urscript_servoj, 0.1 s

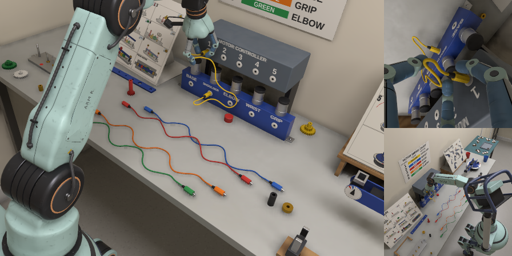R joints -10 18 72 -6 62 11, 595 85 190, 27 -1 -96, 96 1 27, 38, tips 0 -39 146, 18 11 147, -19 10 146. Torso joints 118. Base. Camera -253 -500 729, 63 44 -64, 62 -78 8
servoj([-0.1743, 0.3195, 1.2538, -0.0972, 1.0906, 0.1875])
rq_move(186)
set_thumb([0.000, -0.039, 0.146])
set_index([0.018, 0.011, 0.147])
set_middle([-0.019, 0.010, 0.146])
set_torso([0.118])
set_base([0.000, 0.000, 0.0000])

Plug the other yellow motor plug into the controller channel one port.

servoj([-0.1717, 0.3210, 1.2498, -0.0868, 1.1002, 0.1810])
set_index([0.018, 0.010, 0.146])
set_middle([-0.018, 0.010, 0.146])
set_base([0.000, 0.000, 0.0001])
